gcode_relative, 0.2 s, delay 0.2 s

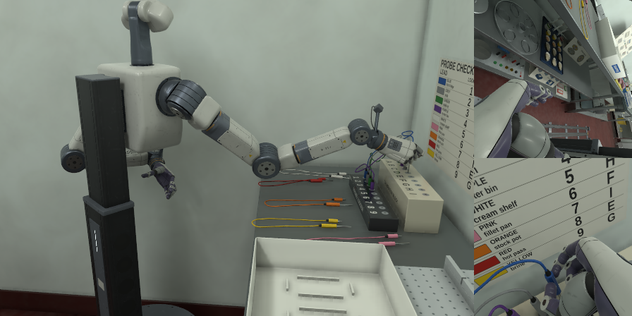R 672 -671 168, 81 0 -58, 3 -100 6, 3, tips 19 34 106, 20 57 108, 6 46 62, -10 44 55, -22 43 51. L 98 27 15, -83 -56 -3, -51 73 46, 96, tips 15 12 123, 21 -106 124, 4 -106 125, -13 -107 122, -28 -104 102. Base. Camera -656 -1246 591, 64 70 -31, 74 -67 1

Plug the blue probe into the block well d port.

T1 G91 G1 X-0.4 Y-0.1 Z-11.8 A0.0 B1.9 C0.0 S0.0
T1 M100 (thumb) 0.1 1.0 -0.5
T1 M100 (index) 0.2 -0.9 -0.8
